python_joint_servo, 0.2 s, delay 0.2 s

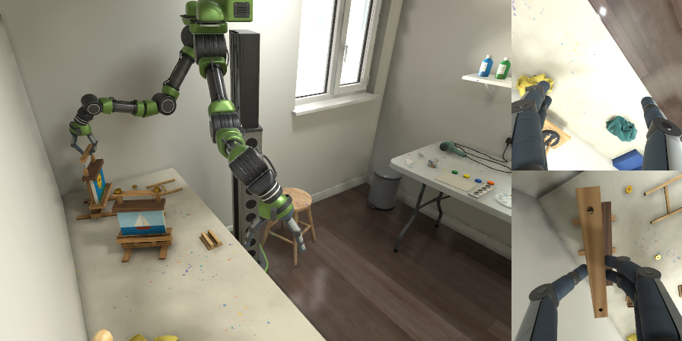R joints -25 30 76 -18 -71 -152, 661 10 321, -1 0 -100, -100 5 1, 19, tips 0 -19 145, 12 17 146, -12 17 146. L joints 88 50 51 -36 -80 -116, 42 920 381, 0 4 -100, -88 48 2, 126, tips 0 75 145, 12 -74 147, -12 -74 147. Torso joints 811. Base. Camera 284 1533 955, -26 -84 -47, -96 28 1
right.servo_j([-0.428, 0.526, 1.328, -0.318, -1.239, -2.652])
right.gripper.move(0.019)
right.move_thumb(0.000, -0.019, 0.145)
right.move_index(0.012, 0.017, 0.146)
right.move_middle(-0.012, 0.017, 0.146)
left.servo_j([1.538, 0.866, 0.892, -0.624, -1.397, -2.027])
left.gripper.move(0.126)
left.move_thumb(0.000, 0.075, 0.145)
left.move_index(0.012, -0.074, 0.147)
left.move_middle(-0.012, -0.074, 0.147)
torso.move(0.811)
base.move(0.000, 0.000, 0.000)

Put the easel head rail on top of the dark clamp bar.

right.servo_j([-0.428, 0.534, 1.280, -0.327, -1.195, -2.632])
right.gripper.move(0.004)
right.move_thumb(0.000, -0.006, 0.140)
right.move_index(0.012, 0.006, 0.143)
right.move_middle(-0.012, 0.006, 0.142)
